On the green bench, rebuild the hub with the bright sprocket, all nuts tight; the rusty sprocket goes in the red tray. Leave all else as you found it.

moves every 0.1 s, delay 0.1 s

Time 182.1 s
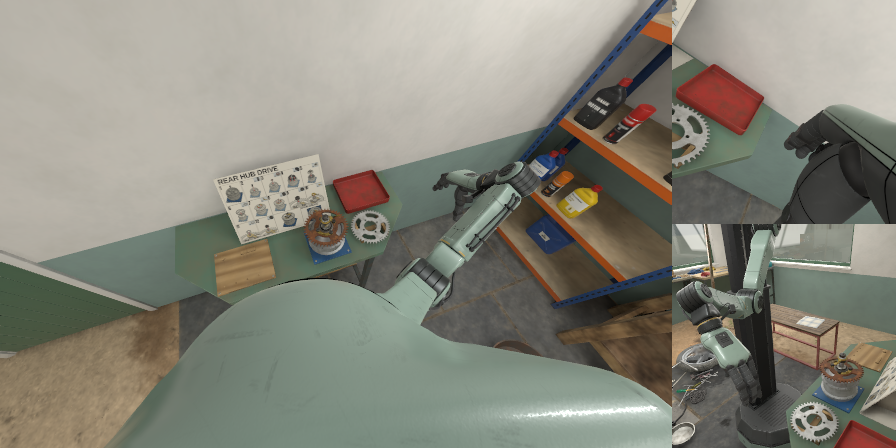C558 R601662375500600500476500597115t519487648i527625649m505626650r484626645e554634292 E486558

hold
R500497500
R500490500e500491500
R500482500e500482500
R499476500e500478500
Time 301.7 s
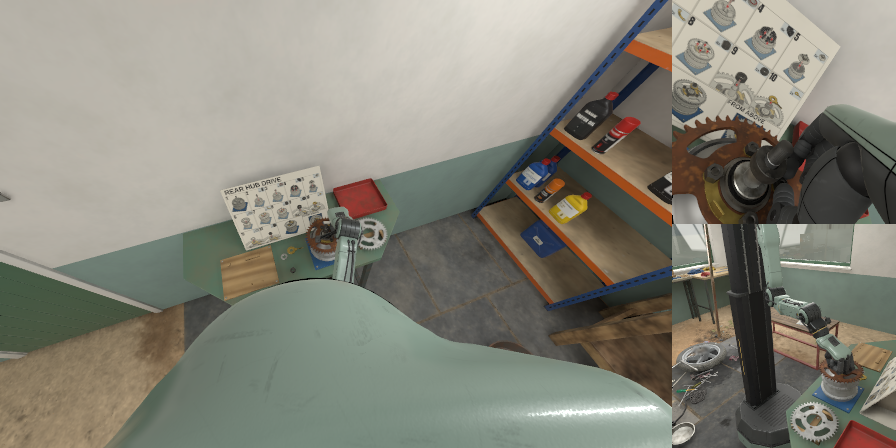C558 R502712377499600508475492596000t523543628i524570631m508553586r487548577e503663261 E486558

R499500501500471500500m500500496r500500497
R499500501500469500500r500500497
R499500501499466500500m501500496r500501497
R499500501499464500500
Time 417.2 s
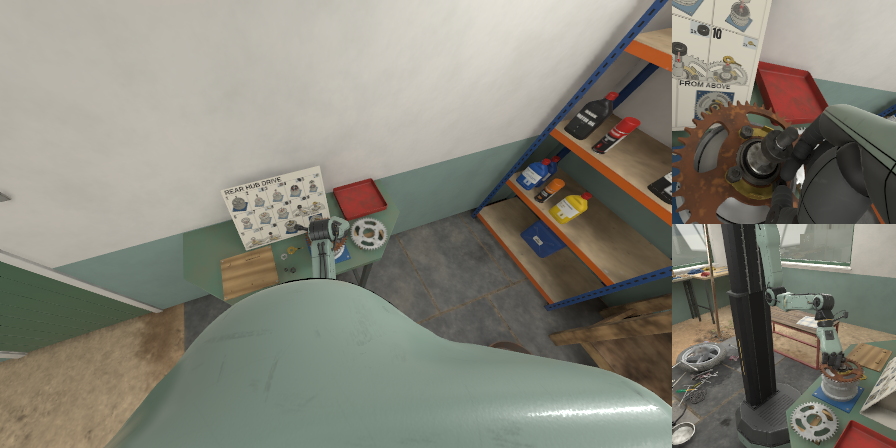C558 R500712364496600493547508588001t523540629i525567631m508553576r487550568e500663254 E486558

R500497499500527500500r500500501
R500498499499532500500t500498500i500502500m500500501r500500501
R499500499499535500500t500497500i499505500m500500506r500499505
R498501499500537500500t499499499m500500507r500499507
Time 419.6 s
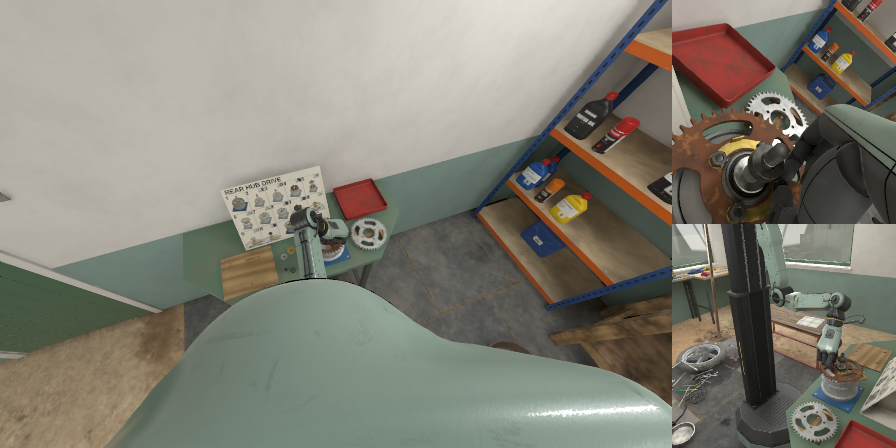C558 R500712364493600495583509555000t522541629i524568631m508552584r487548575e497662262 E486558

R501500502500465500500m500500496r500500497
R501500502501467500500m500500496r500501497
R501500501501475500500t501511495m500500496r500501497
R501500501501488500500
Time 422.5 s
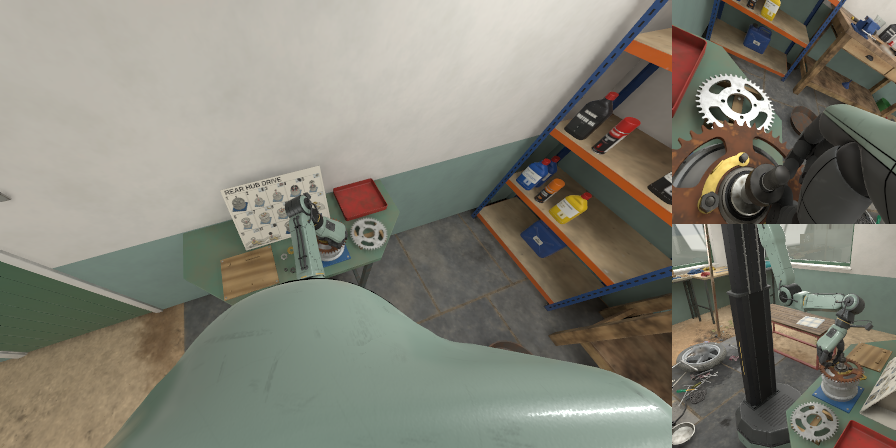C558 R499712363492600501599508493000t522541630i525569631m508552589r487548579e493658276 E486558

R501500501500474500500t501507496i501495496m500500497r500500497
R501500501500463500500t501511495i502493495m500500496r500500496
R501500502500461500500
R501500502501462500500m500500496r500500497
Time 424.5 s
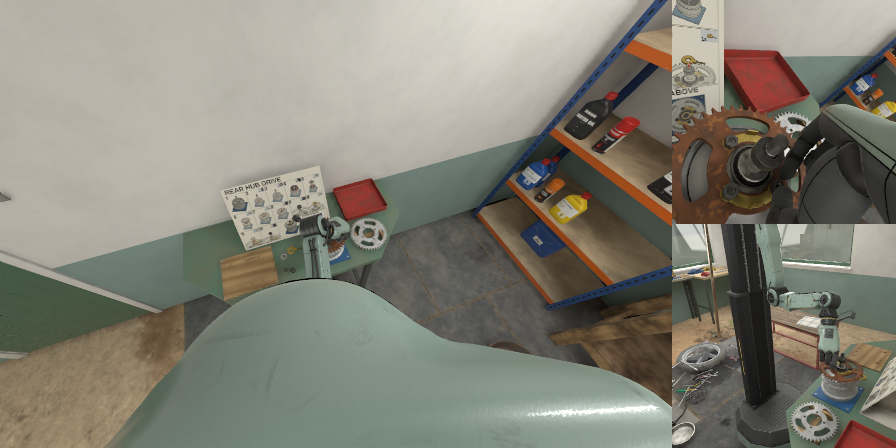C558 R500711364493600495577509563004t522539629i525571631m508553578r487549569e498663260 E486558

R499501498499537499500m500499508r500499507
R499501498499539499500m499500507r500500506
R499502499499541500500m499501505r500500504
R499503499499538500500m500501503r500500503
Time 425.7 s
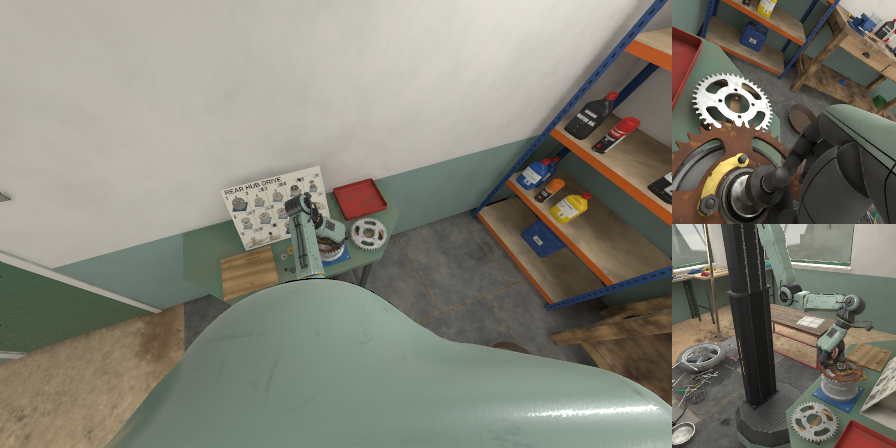C558 R499712363491600501599509489004t522540629i524573631m508552589r487548579e493658278 E486558

R500500500500498500500i500495500
R501500500500497500500t500499499i500495500
R501501500500493500500t500501498i500498499
R501501500500486500500t501505497i501496497m500500498r500500498
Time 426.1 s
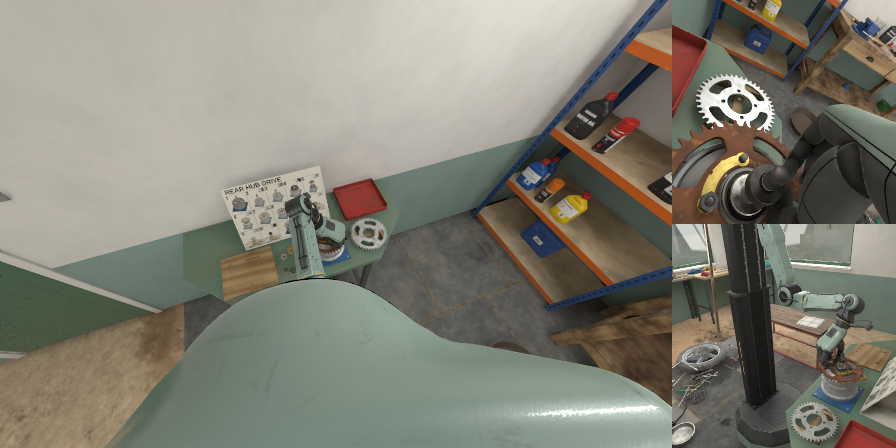C558 R500712363491600500600509495001t522540629i524568631m508552589r487548579e493658276 E486558

R501500500500474500500t501509496i501494496m500500496r500500496
R501500501500464500500t501510496i502493496
R501500501501461500500i502492496m500500496r500500496
R501500501501461500500m500500496r500500497
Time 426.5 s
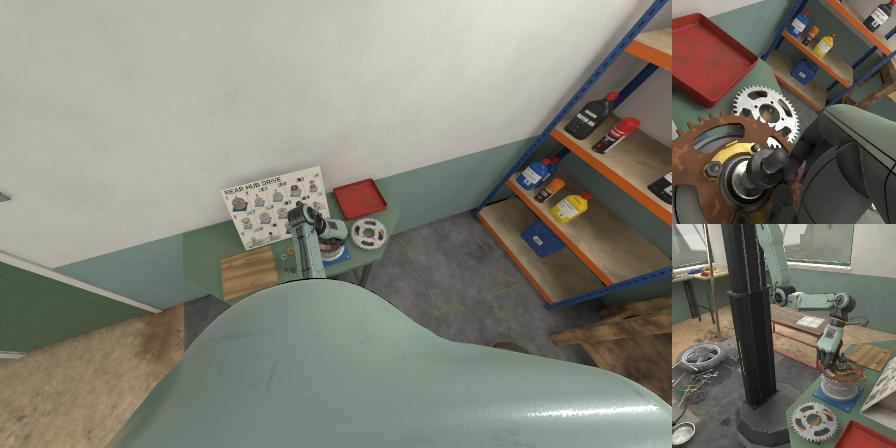C558 R500712363492600496590509543000t523541629i525569631m508552585r487548575e496662265 E486558

R501500502501463500500m500500496r500500497
R501500502500465500500i501491495m500500496r500501497
R501500502500467500500
R501500502501475501500m500500496r500501497
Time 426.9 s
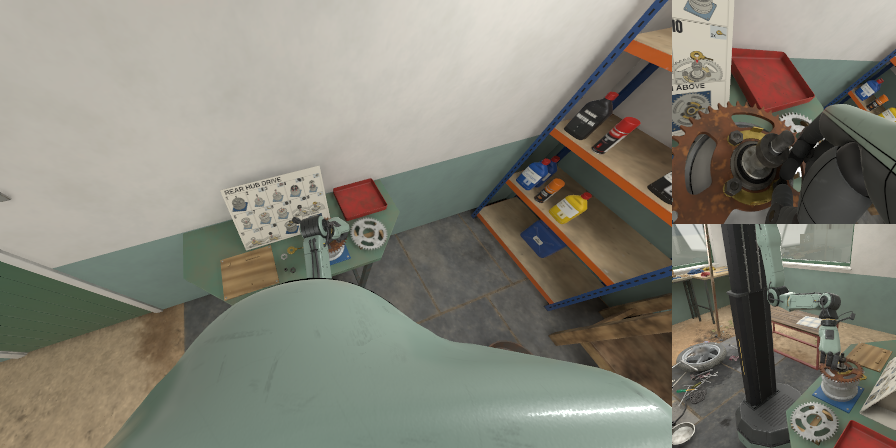C558 R500712364496600492555509583000t523541629i525569631m508553580r487549571e499663256 E486558

R501500501501488501500
Rm500501497r500501498
hold
Rr499502498
R501499501t500505498i500496498r500500499
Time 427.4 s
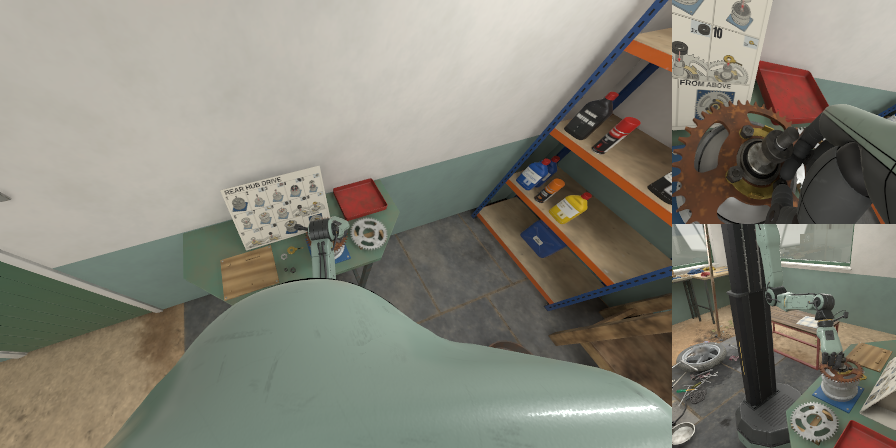C558 R500712364496600492545509589001t523541629i525568631m508554576r486551568e500663254 E486558

R501498500t501500500i500499500m500499501r500499501
R501497500500508500500t500499500i500501500
R500497499500521500500
R499498499500530500500t500498500i500502500
R499499499500534500500t499497500i499505500m500500505r500499505
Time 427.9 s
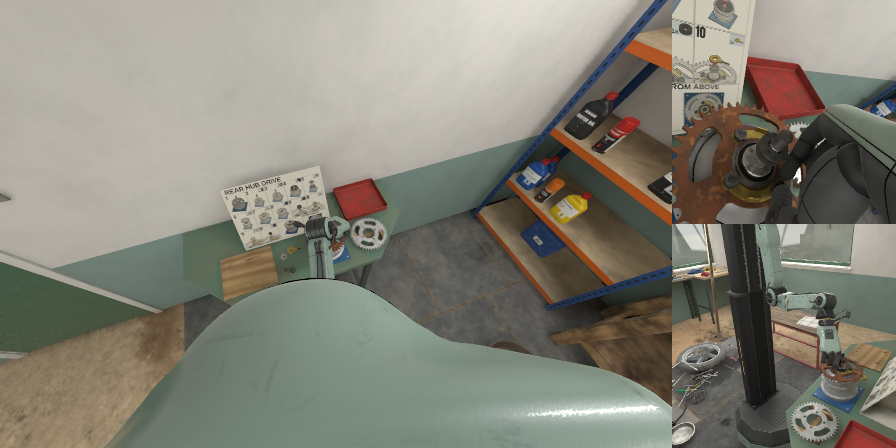C558 R500711364494600493563509577002t523540629i525569631m508553577r487550569e498663258 E486558

R499500499500537500500t499499500m500500507r500499507
R499501499499538500500t499500499m500500507r500499507
R499502499499539500500m500500507r500500505
R499503499499541500500m500500503r500500504
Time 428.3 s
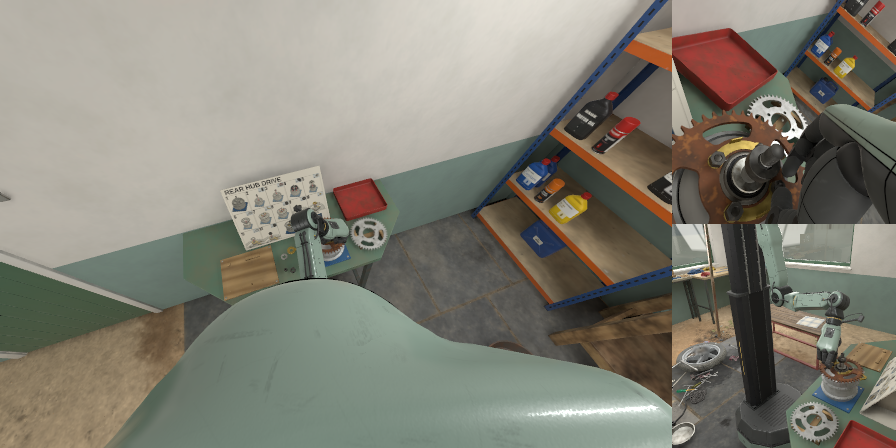C558 R500711363491600498594509532005t522539629i524574631m508552584r487549576e495661269 E486558

R498503499499538500500m500500503
R499501499499523500500m500500502
hold
hold
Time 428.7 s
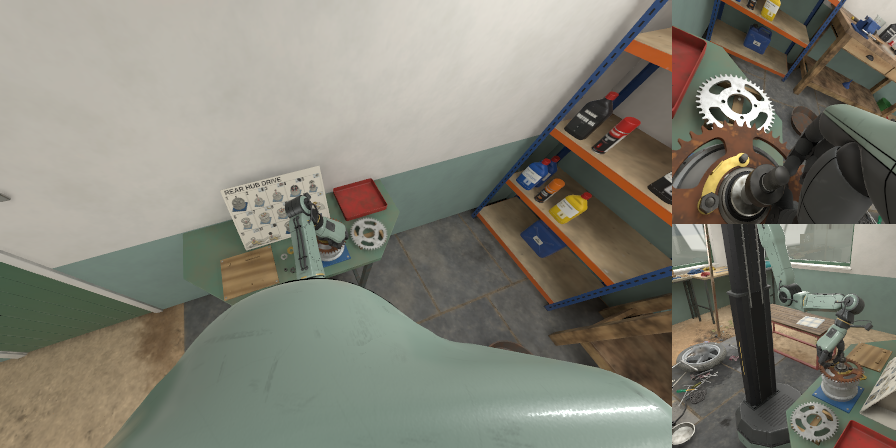C558 R500712363491600502599509489005t522539628i524574631m508552588r487549579e493658277 E486558

hold
hold
hold
Rt500503500i500496500
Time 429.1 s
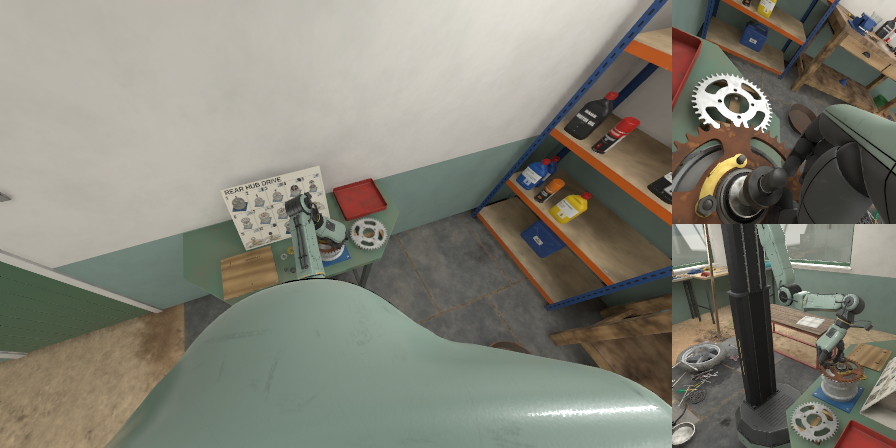C558 R500712363491600501599509489005t522539628i524574631m508552589r487549580e493658278 E486558

R500500500500499500500t500504500i501495500
R500500500500498500500t500504500i501494499
R500500500500497500500t500499500i501494500
R501500500500493500500i500495500
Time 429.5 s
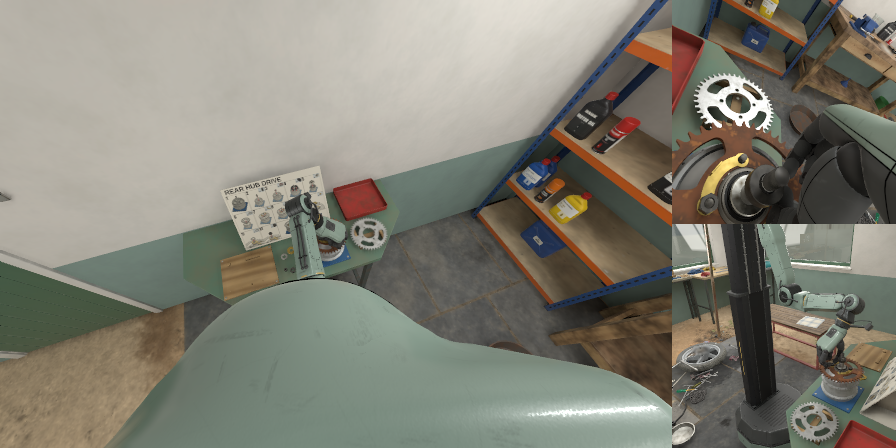C558 R499712363491600501599509491001t522541629i525569631m508552589r487549580e493658277 E486558

R501500501500486500500t500502498i500497498
R500500501500474500500t501507497i501496496m500500497r500500497
R500500501500463500500t501510496i501493495m500500496
R501500501501460500500r500500496
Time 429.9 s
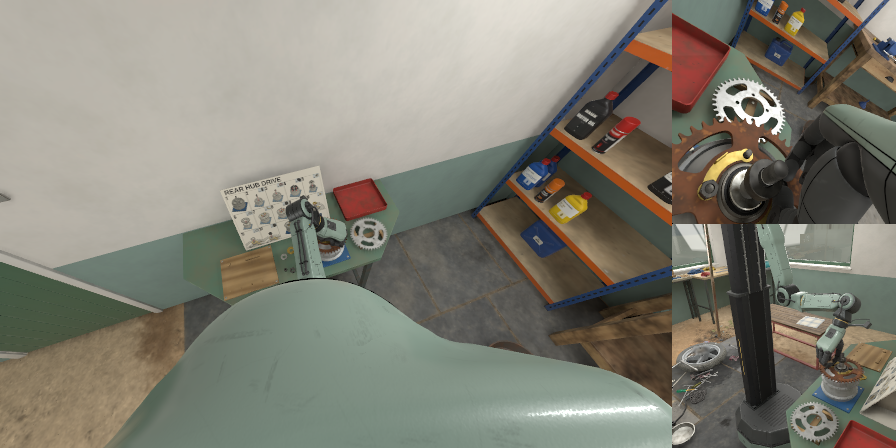C558 R500712363491600497597509521001t522540629i524568631m508552587r487549578e495661268 E486558

R501500501501462500500t501510496i502491496m500500496r500500497
R501500501501464500500m500500496r500500497
R501500502501466500500i502491495m500500496r500500497
R501501502500466500500m500500496r500501497
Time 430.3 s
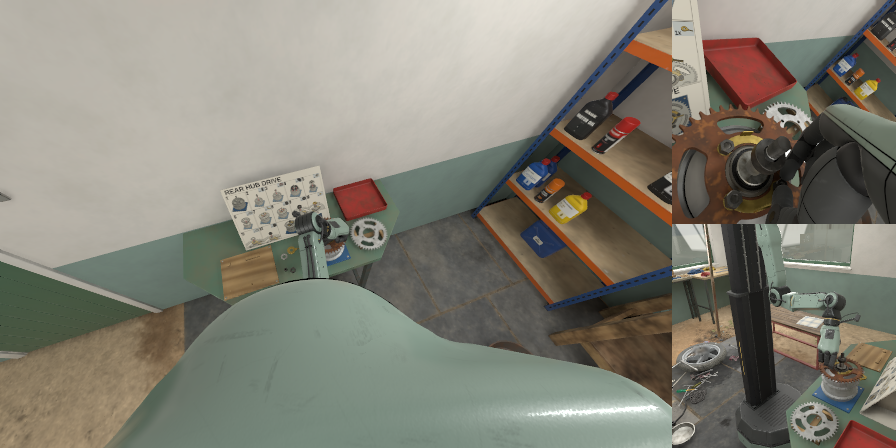C558 R500712364494600493570509571000t523541629i525568631m508552582r487549574e499663258 E486558

R500500501500474500500
R501500500501489500500m500500497r500501497
hold
Rm500501498r500501497
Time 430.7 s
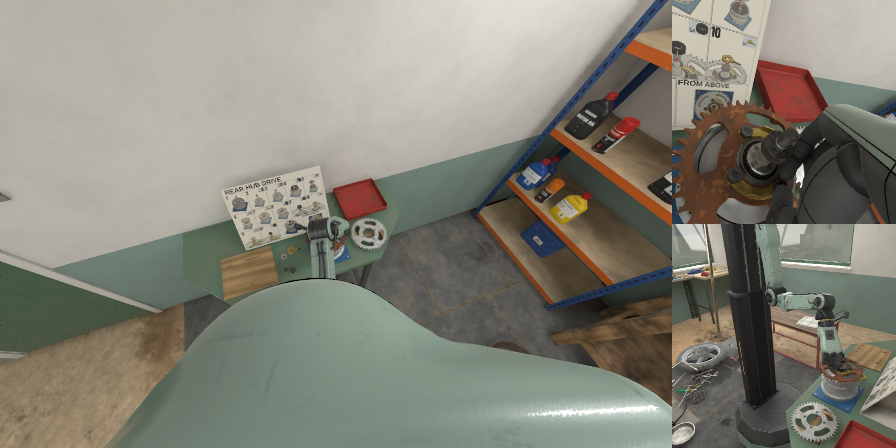C558 R500712364497600492546508588000t523541629i525568631m508552578r487550570e500663254 E486558

hold
R501500500500500501500t500505498i500496498
R501499500t500499500i500499500m500499501r500499501
R501497500500508500500i500501500
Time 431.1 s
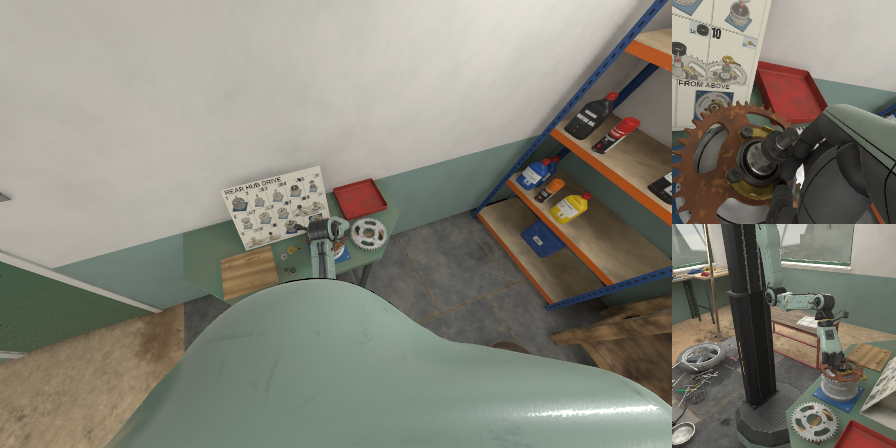C558 R500712364496600492545508589001t523540629i525568631m508553577r487551568e500663254 E486558

R500497499500521500500t500499500
R499498499500530500500t500498500i500504500m500500502r500500502
R499500499499534500500t500497500i499505500m500500506r500499506
R499500499499537500500t500499500m500500507r500499507
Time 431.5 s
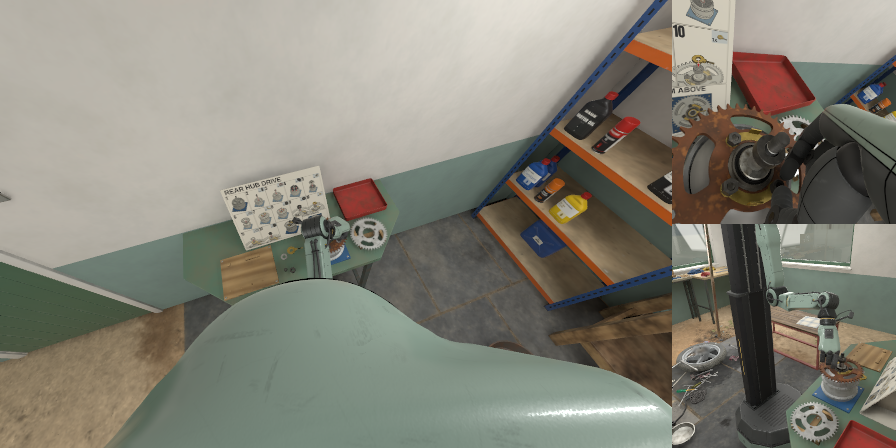C558 R500711364494600494572509568003t523539629i525570631m508552579r487550570e498663260 E486558

R499500499500538500500m500500508r500499507
R499501499500539500500t500501500m500500506
R498503499499541500500m500500503r500500503
R498503499499538500500m500501502
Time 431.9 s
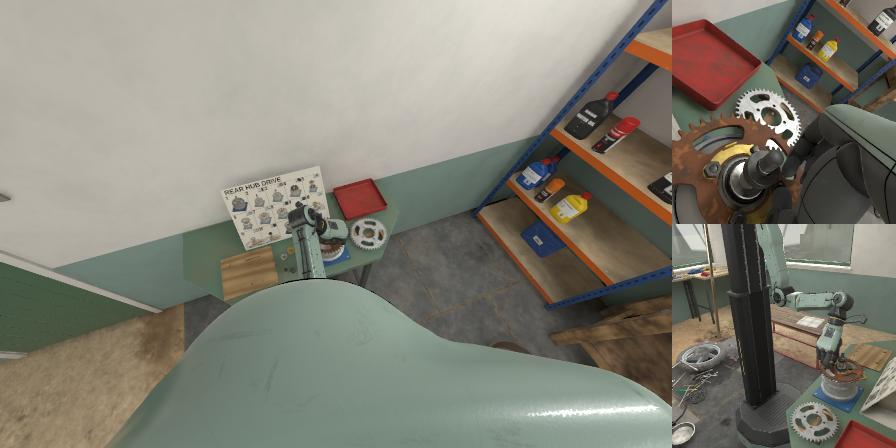C558 R500711363491600500598509517005t523538629i524573631m508552588r487548578e494660273 E486558

R499501499499522499500
R500500500499507500500
hold
R500500499499500500500
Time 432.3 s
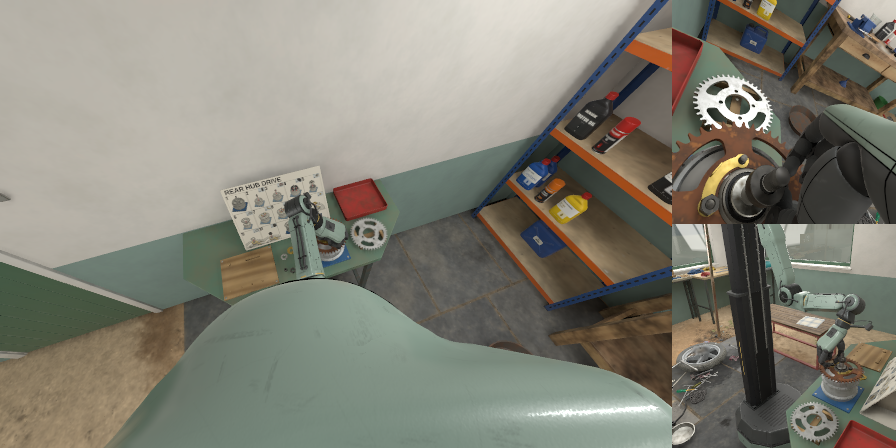C558 R500712363491600502599509489005t523539629i524573631m508553589r487549579e493658277 E486558

hold
hold
R500500501500499500500t499502499i500497499
Rt500505499i501494499
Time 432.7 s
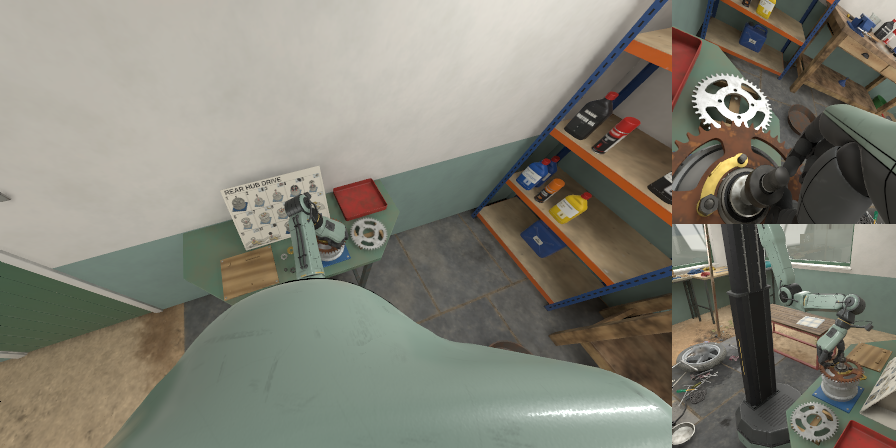C558 R499712363492600501599508489005t523539629i524573631m508553589r487549579e493658278 E486558

R501500499500498500500
R500500499500497500500t500504500i501495500
R500501500500493500500t500500499i500499499
R501501500500486500500t500504497i500496497m500500498r500500498
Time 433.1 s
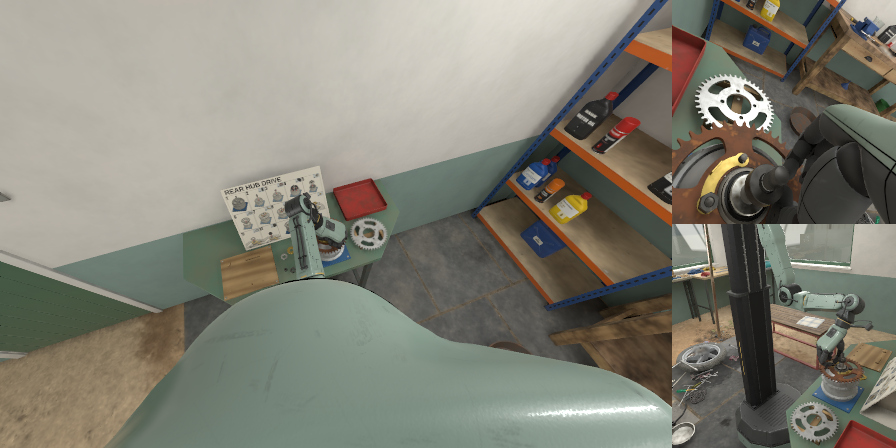C558 R499712363492600500599508493000t522541629i525569631m508553589r487549579e493658276 E486558

R501501501500474501500t501507496i501493496m500500496r500500496
R501500502500463501500t501509496
R501499501501461500500i501492496m500500496r500500497
R501500502501462500500t501510496m500500496r500500497
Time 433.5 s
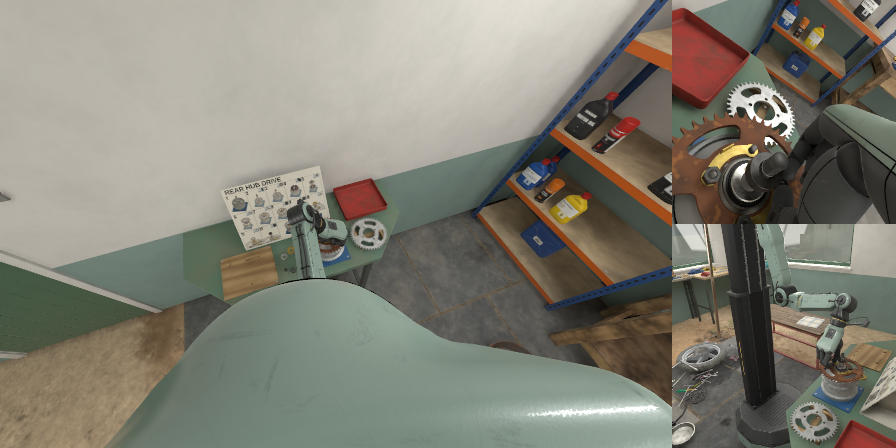C558 R500712363491600496593509536001t522541629i524569630m508553586r487549576e496662265 E486558

R501500502501463500500i502491496m500500496r500500497
R501500502501465500500m500500496r500501497
R501500502501467500500m500500496r500501497
R500500502501475500500
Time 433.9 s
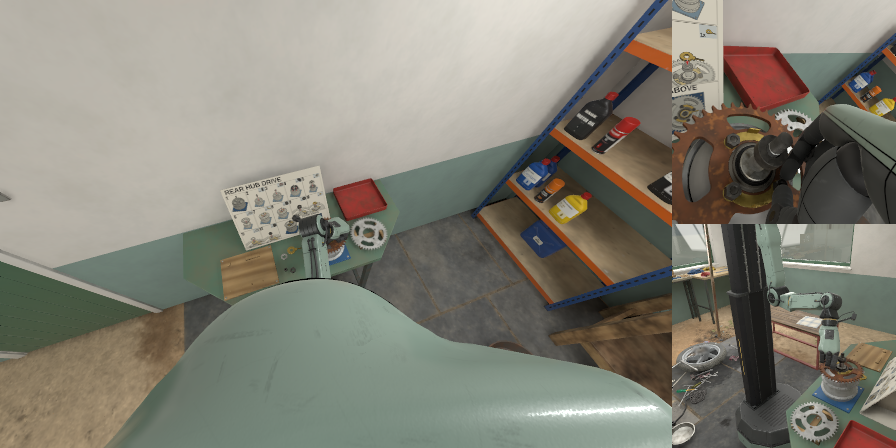C558 R500712364495600493560509580001t523541629i525568631m508553580r487549572e499663256 E486558

R500500501500489500500t501510495m500500497r500501497
R500500500500498500500
Rm500501498r500501498
hold
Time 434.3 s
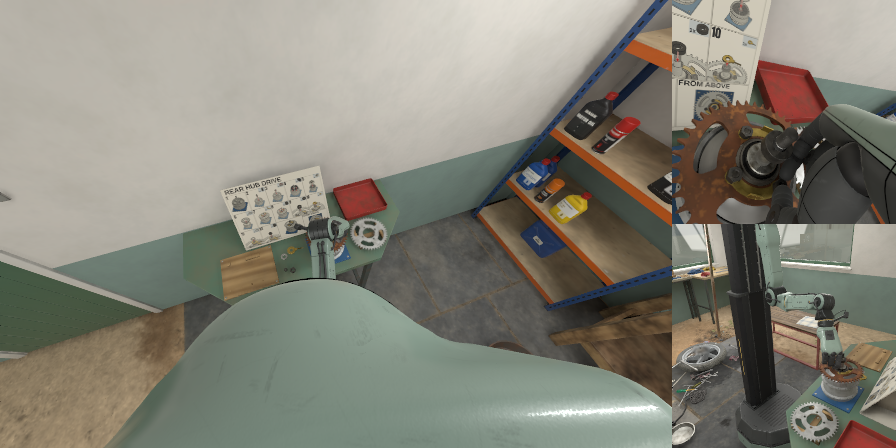C558 R500712364496600492546509588001t523541629i525568631m508553577r487550569e500663254 E486558

Rt500505498i500496498
R500498500t500499500i500499500m500499501r500500501
R501497500500507500500i500501500
R501497499500520500500
R499498499500530500500t500499500i500502500
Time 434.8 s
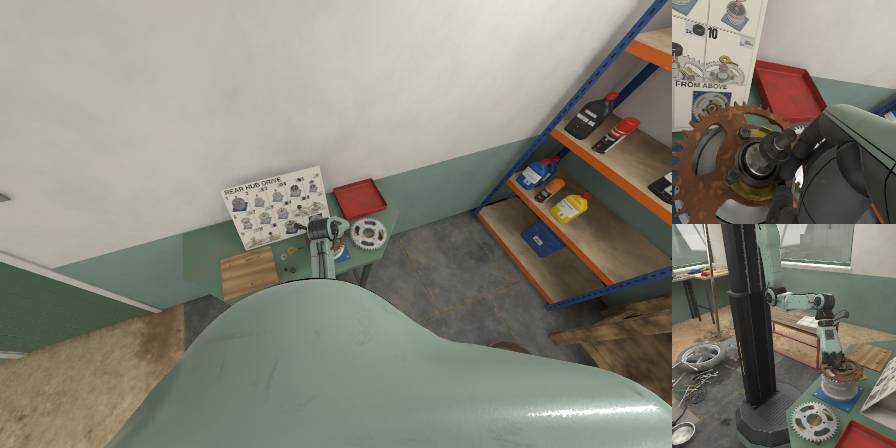C558 R500711364495600493553509584001t522540629i525568631m508553577r487551569e499663256 E486558

R499499499500534500500t500497500i499505500m500499505r500498504
R499500499500536500500t500499500m500500507r500498507
R499501498499538500500m500499508r500498508
R499502498499539500500m500500507r500499506
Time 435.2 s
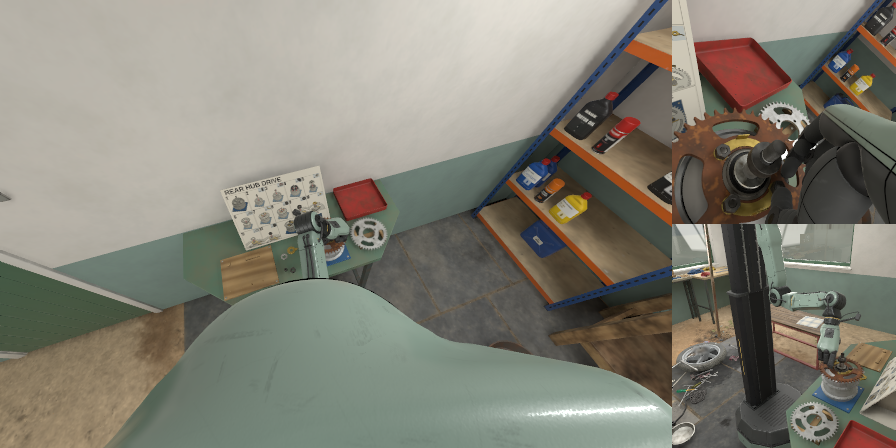C558 R500711363492600497589509546005t522538629i524573631m508552583r487549574e496662265 E486558

R499503499499541500500t500501499m500500505
R498502499499538500500r500500502
R499501500499522500500
R500500500499507500500m500501501
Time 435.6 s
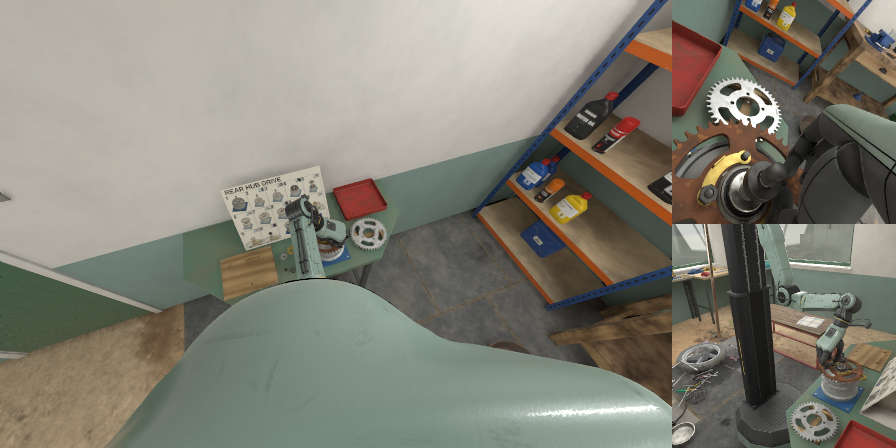C558 R499712363491600502599509491005t522539629i524573631m508552589r487548579e493658277 E486558

hold
R500500499
Rt500501500i500497499
R500501500500499500500t500504500i501495500
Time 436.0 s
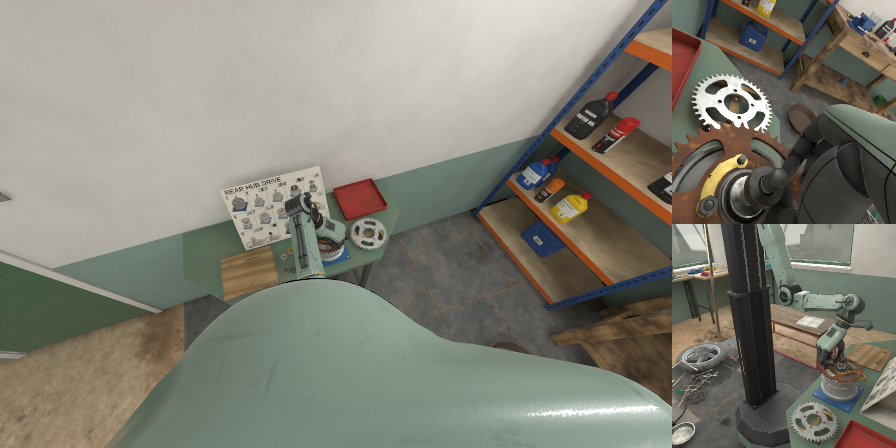C558 R499712363491600501599509489005t522539628i524573631m508553589r487548579e493658278 E486558

R500500500500498500500i501495500
R500500500500498500500t499500500i501495500
R501500500500497500500t500499499i500499499
R501500500500492500500t500503498i500496498m500500499r500500499
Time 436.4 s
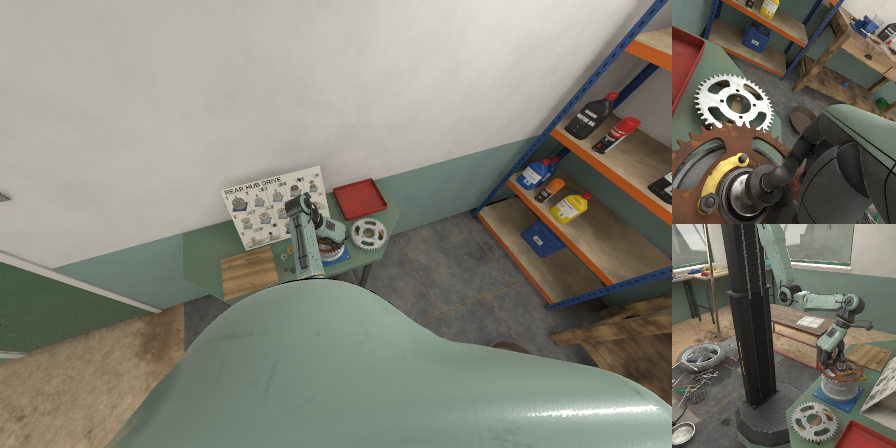C558 R500712363491600501599509491001t522541629i525569631m508553590r487548579e493658277 E486558

R500500501500485500500t501507497i501494497m500499496r500500496
R500500501500473500500t501510496i501493496
R501500501500463500500m500500496r500500496
R501500501500461500500t501510496i501491496m500500496r500500497
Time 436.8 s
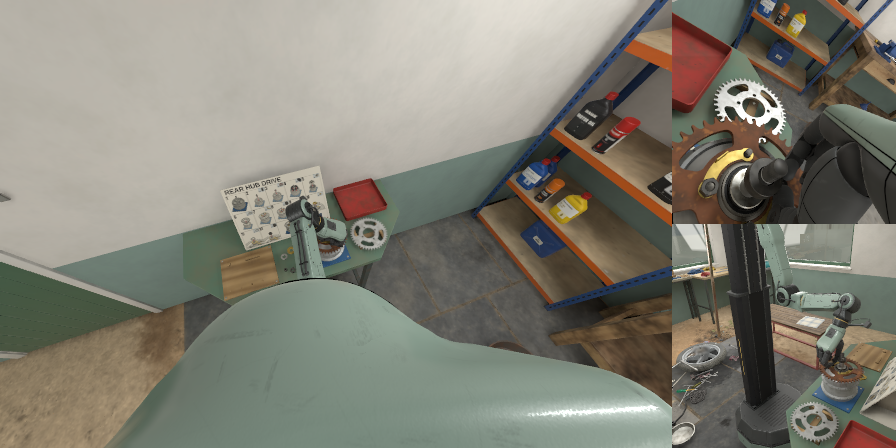C558 R500712363491600497597509523000t522541629i525568631m508552586r487548576e495661268 E486558

R501500501501462500500m500500496r500500497
R501500501501463500500i502491495m500500496r500501497
R501500501501465500500m500500496r500501497
R501501502500467500500
